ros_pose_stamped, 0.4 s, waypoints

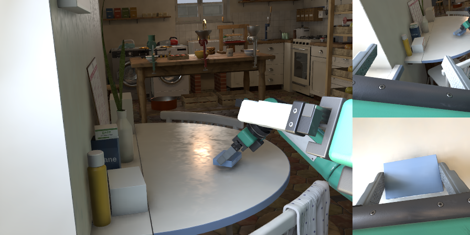R 371 -720 820, 56 -43 -71, -60 -80 0, 88. L 505 30 1113, 31 -95 -7, -88 -25 -41, 110. Camera 676 389 1222, -13 -96 -23, -99 15 -5
right_pose: {position: {x: 0.3713, y: -0.7201, z: 0.8204}, orientation: {x: 0.877, y: -0.291, z: 0.362, w: 0.123}}
right_gripper: {position: 0.0882}
left_pose: {position: {x: 0.5054, y: 0.0301, z: 1.1130}, orientation: {x: 0.489, y: -0.545, z: 0.622, w: 0.277}}
left_gripper: {position: 0.1100}

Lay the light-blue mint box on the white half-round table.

right_pose: {position: {x: 0.3710, y: -0.7202, z: 0.8041}, orientation: {x: 0.877, y: -0.291, z: 0.362, w: 0.122}}
right_gripper: {position: 0.0860}
left_pose: {position: {x: 0.5053, y: 0.0300, z: 1.1129}, orientation: {x: 0.488, y: -0.545, z: 0.623, w: 0.277}}
